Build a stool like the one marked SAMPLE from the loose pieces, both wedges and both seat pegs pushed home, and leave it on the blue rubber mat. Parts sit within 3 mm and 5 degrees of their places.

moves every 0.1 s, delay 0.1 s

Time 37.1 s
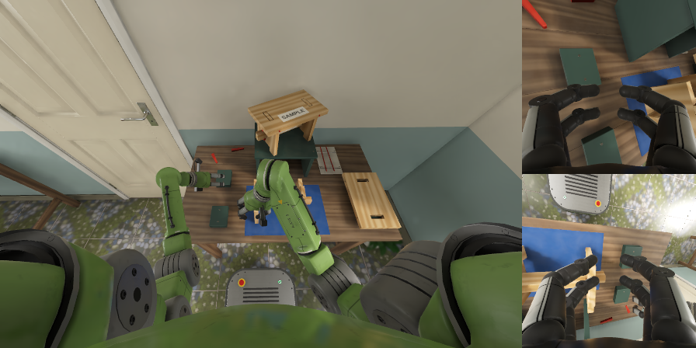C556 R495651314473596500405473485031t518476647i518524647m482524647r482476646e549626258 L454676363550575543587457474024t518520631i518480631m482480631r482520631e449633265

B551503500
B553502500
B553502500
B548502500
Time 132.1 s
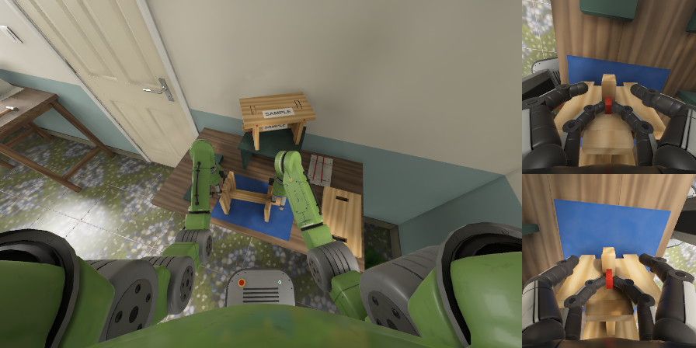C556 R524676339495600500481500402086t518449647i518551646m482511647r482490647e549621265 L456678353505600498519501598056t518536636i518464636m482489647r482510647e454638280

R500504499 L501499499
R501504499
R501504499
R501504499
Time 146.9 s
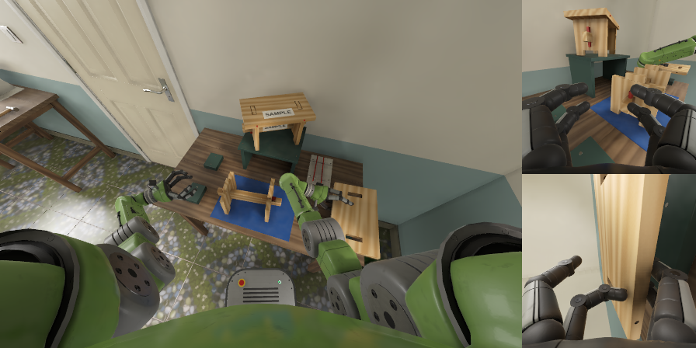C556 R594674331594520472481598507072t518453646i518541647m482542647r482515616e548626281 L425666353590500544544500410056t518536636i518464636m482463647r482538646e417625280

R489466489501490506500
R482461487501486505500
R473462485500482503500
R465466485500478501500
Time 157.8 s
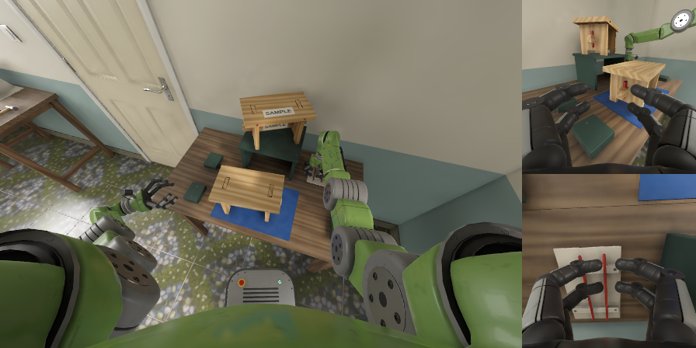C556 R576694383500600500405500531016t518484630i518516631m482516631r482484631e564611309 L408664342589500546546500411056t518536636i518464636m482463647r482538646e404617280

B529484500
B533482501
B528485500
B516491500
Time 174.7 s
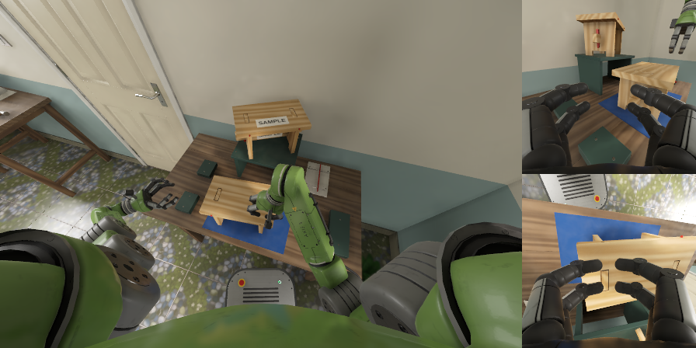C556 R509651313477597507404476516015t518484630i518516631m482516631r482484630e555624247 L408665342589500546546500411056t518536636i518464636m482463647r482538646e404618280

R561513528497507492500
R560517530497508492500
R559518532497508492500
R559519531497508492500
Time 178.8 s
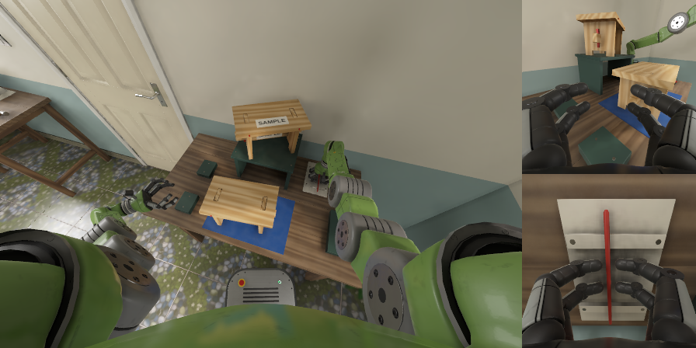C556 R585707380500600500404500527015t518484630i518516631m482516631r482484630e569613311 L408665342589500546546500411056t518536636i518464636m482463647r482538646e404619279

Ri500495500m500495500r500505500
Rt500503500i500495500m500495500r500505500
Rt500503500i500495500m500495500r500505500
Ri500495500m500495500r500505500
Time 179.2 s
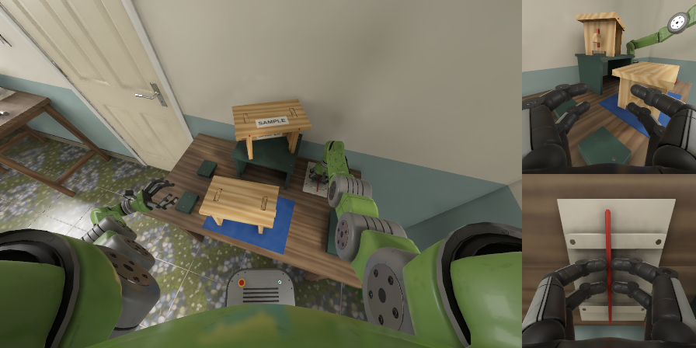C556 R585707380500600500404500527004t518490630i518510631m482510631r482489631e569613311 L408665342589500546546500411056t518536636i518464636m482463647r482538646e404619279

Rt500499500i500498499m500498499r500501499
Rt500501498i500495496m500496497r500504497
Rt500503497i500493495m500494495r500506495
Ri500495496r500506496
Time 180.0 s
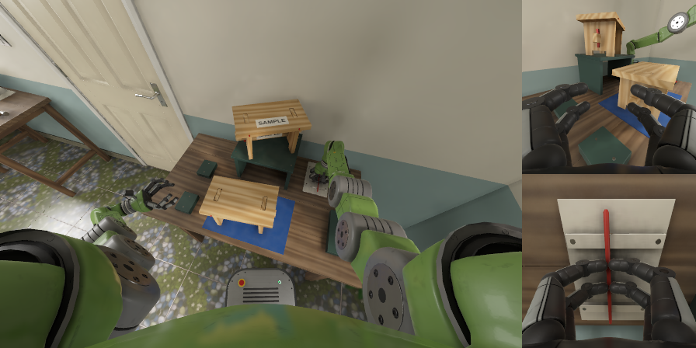C556 R585706380500600500404500527000t518491629i518507630m482508630r482491630e569613311 L408665342589500546546500411056t518536636i518464636m482463647r482538646e404619279

hold
R501496498
R500490498
R499479496
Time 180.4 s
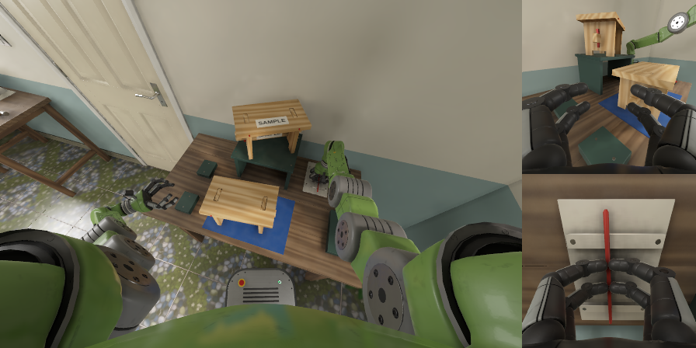C556 R585706380500600500404500527000t518491630i518507630m482508630r482491630e568614310 L408665342589500546546500411056t518536636i518464636m482463647r482538646e404619279

R496468491
R491462480500501500500r500505497
R483460467500503500500
R476461456500504500500
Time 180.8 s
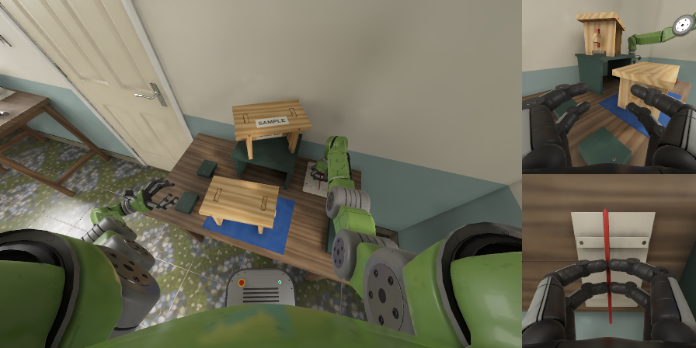C556 R582693375500600501404500528000t518491630i518507630m482508630r482491630e564620297 L408665342589500546546500411056t518536636i518464636m482463647r482538646e404619279

R473462451499504500500
R472464450498505501500
R472465450498505501500
R471466450499504501500
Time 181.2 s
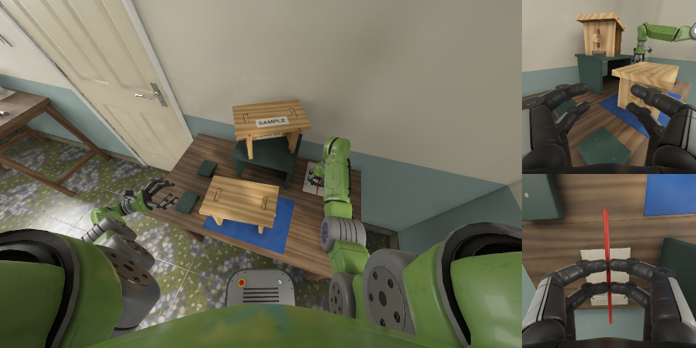C556 R572679358501600501406500534000t518491630i518507630m482508630r482491630e560623281 L408665342589500546546500411056t518536636i518464636m482463647r482538646e404619279

R469467451499502502500
R464471453499499503500
R457477456500496505500
R451482458501493507500
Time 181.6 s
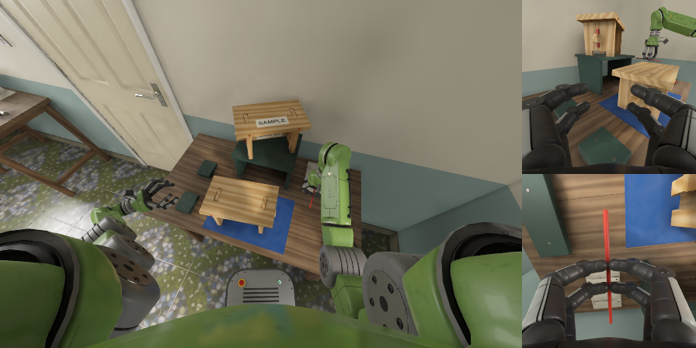C556 R557664336498600503407497536000t518491630i518507630m482508630r482491630e554622258 L408665342589500546546500411056t518536636i518464636m482463647r482538646e404619280

R448484459502492509500
R448485460502491509500
R447486460502491509500
R450489458502492508500
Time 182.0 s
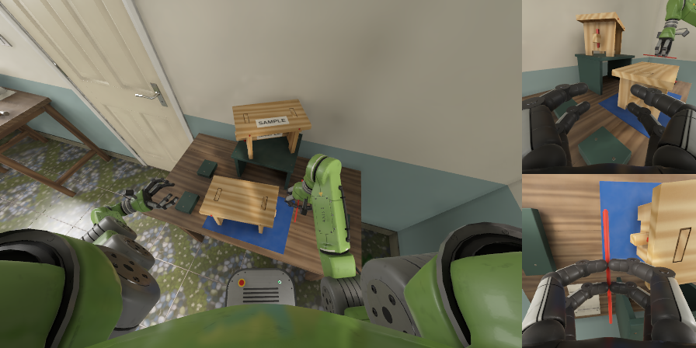C556 R535658320488599506404486525000t518491630i518507630m482508630r482491630e555623243 L408665342589500546546500411056t518536636i518464636m482463647r482538646e404619280

R454493455501493507500e514500470 Le500501500
R460500449500495506500e520505471
R465507444499498505500e526514474 Le499499501
R470513440499500504500e533519480
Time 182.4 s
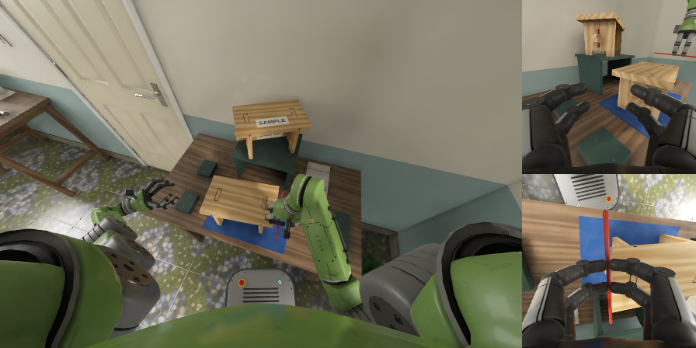C556 R519655304480598507404479517000t518491630i518507630m482508630r482491630e560623234 L408665342589500546546500411056t518536636i518464636m482463647r482538646e405619279

R472515439498501503500 Le498496501
R474516444498501503500m500495497r500506496
R476516454498500503500i500496498
R478518470
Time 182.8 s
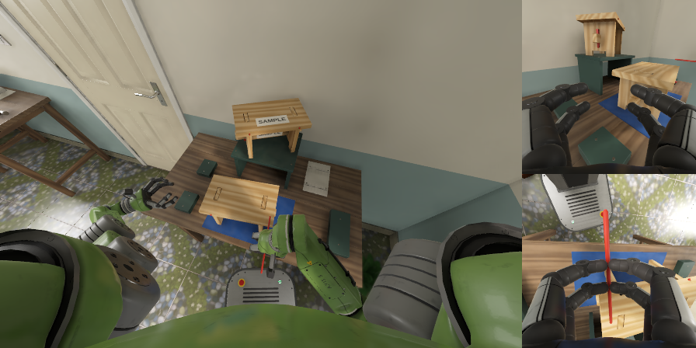C556 R505660279476597507405475518000t518491630i518508630m482508630r482491630e578629232 L408663343589500546546500411056t518536636i518464636m482463647r482538646e404617280

R480520487
R484518497499500501500
R490512501
R495506500
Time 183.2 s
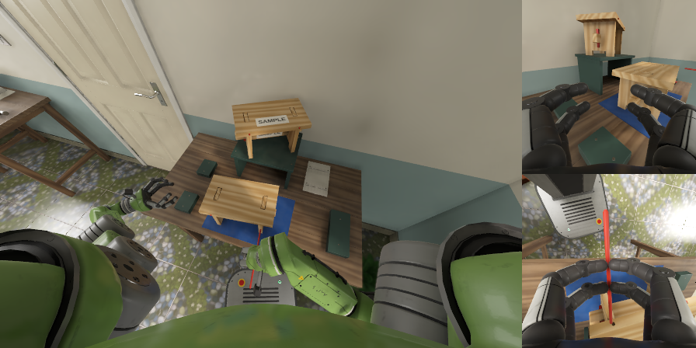C556 R498668274476597506405475518000t518491630i518508630m482508630r482491630e577633236 L408664342589500546546500411056t518536636i518464636m482463647r482538646e404617280

R499503499
hold
hold
hold
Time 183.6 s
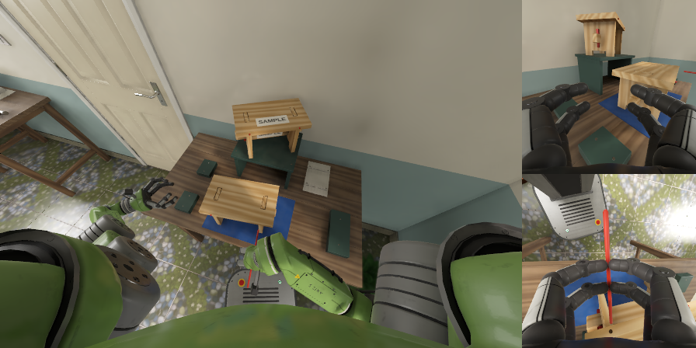C556 R497669274475597505405474518000t518491630i518508630m482508630r482491630e577633236 L408664342589500546546500411056t518536636i518464636m482463647r482538646e404617280

hold
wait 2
R501500500
hold
hold
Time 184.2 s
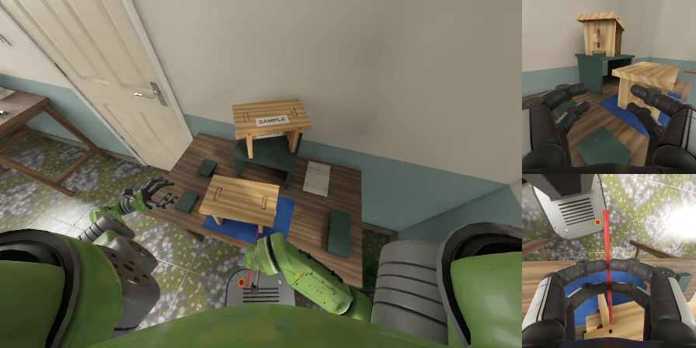C556 R497669274475597505405474518000t518491630i518508630m482508630r482491630e577633236 L408664342589500546546500411056t518536636i518464636m482463647r482538646e404617280

hold
R502498501500501500500
R502497503
R503497505499501501500
R503497506499502501500
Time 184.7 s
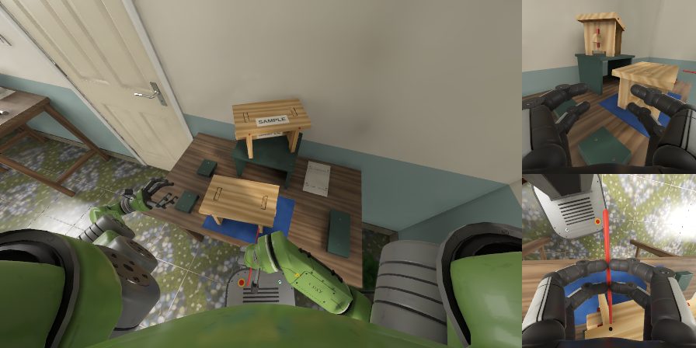C556 R497668276475597505405474519000t518491630i518508630m482508630r482491630e576633235 L408664342589500546546500411056t518536636i518464636m482463647r482538646e404617280

R503498507
R503499508
R503500508
R503499508
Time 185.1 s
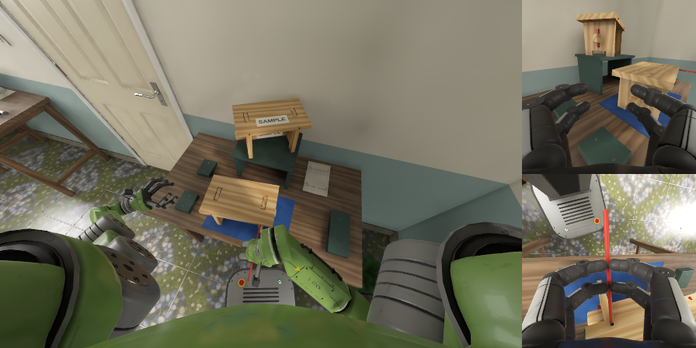C556 R498668279474597505406474521000t518491630i518508630m482508630r482492630e574633234 L408664342589500546546500411056t518536636i518464636m482463647r482538646e404617280

R502499506
R502500504
hold
hold
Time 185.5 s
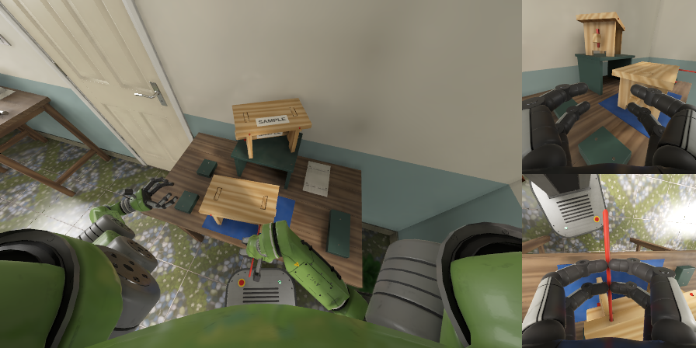C556 R499668281474597505406474521000t518491630i518508630m482508630r482492630e572633234 L408664342589500546546500411056t518536636i518464636m482463647r482538646e404617280

R501499499
hold
R501500500
R502500504
R503500509
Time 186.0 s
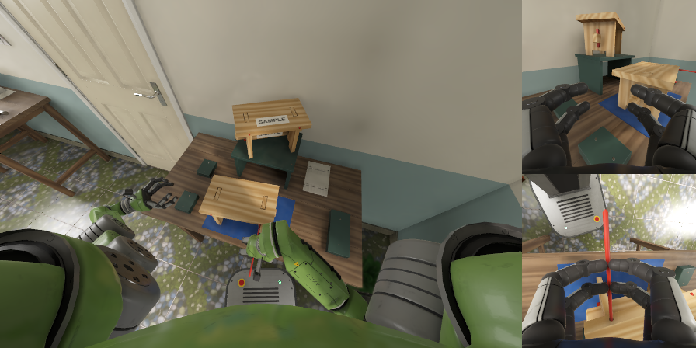C556 R499668282474597505406474521000t518491630i518508630m482508630r482492630e572634234 L408664342589500546546500411056t518536636i518464636m482463647r482538646e404617280

R504499516
R505499521
R506500523
R505500521
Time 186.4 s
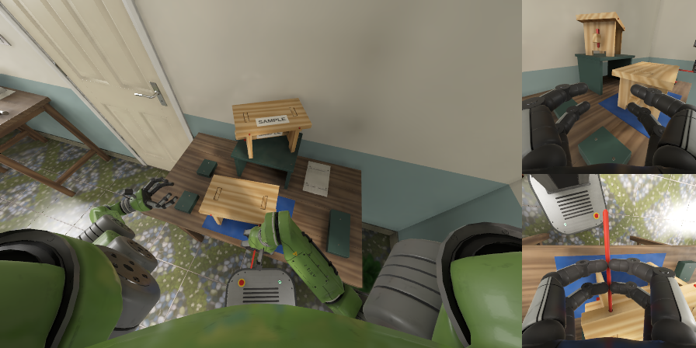C556 R500668290474596505406474521000t518491630i518508630m482508630r482491630e567634235 L408664342589500546546500411056t518536636i518464636m482463647r482538646e404617280

R505500518
R504499515
R504499511
R503499507500500500500
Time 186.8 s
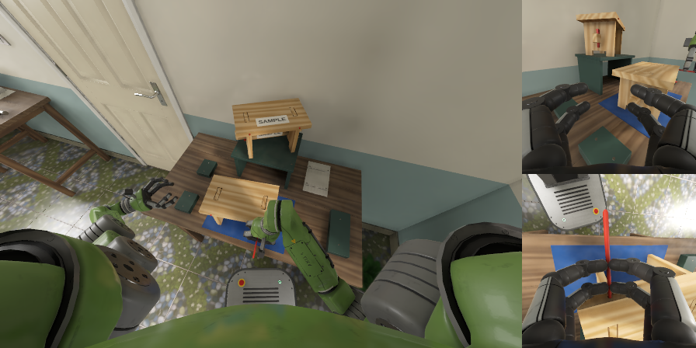C556 R501668296474597505406474521000t518491630i518508630m482508630r482492630e563634237 L408664342589500546546500411056t518536636i518464636m482463647r482538646e404617280

R502500504
R501500501
hold
hold
Rt500501499i500498499m500497498r500503498
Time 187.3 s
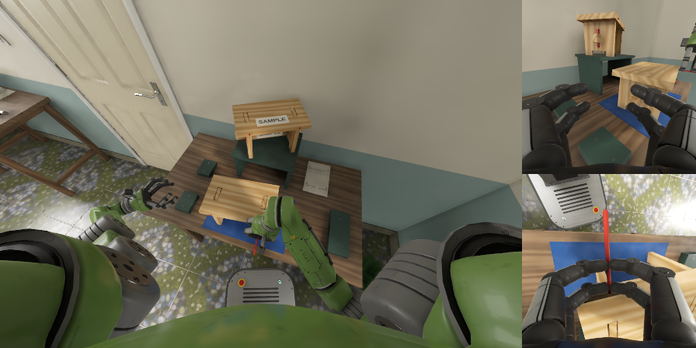C556 R502668298474597504406474521000t518491630i518508630m482508630r482492630e562634238 L408664342589500546546500411056t518536636i518464636m482463647r482538646e404617280

Rt500500501i500499500m500499500r500501500
Rt500499500i500501500m500501500r500499500
Rt500498500i500502500m500502500r500498500
Rt500497500i500503500m500503500r500497500
R501500497t500496500i500504500m500504500r500496500
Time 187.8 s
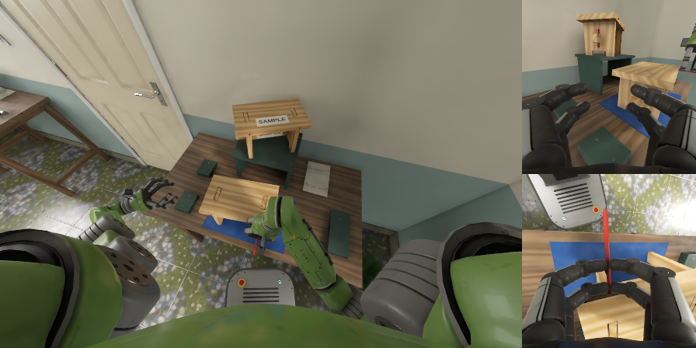C556 R502668298474597505406474521003t518490630i518509630m482509630r482490630e562634238 L408664342589500546546500411056t518536636i518464636m482463647r482538646e404617280

R499500490t500495500i500507500m500506500r500495500
R497499480
R495499467
R493499457
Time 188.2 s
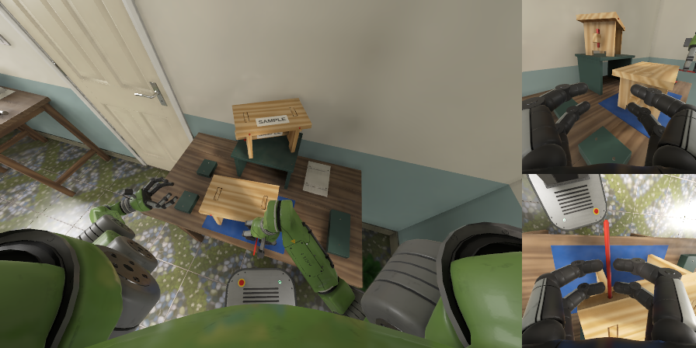C556 R501668293474597505406474521014t518485630i518515630m482515630r482486630e566634235 L408664342589500546546500411056t518536636i518464636m482463647r482538646e404617280

R492500453r500499500
R492500454t500500501r500499501
R493500463
R496500474
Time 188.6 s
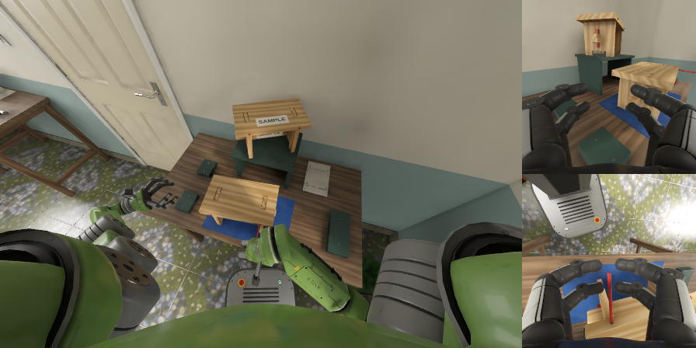C556 R497668275475597505406474521016t518484630i518516631m482516630r482484630e577634236 L408664342589500546546500411056t518536636i518464636m482463647r482538646e404617280

R498500485
R499500493
hold
hold
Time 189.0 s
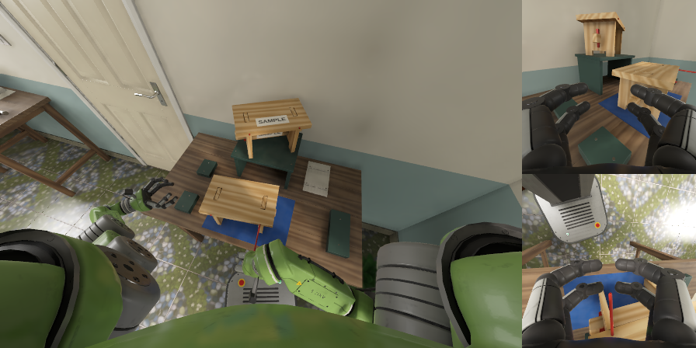C556 R496668269474597505406474521016t518484631i518516631m482516630r482484631e579634238 L408664342589500546546500411056t518536636i518464636m482463647r482538646e404617280

hold
R496501500501499500500
R491502502502499499500
R488502505503499499500
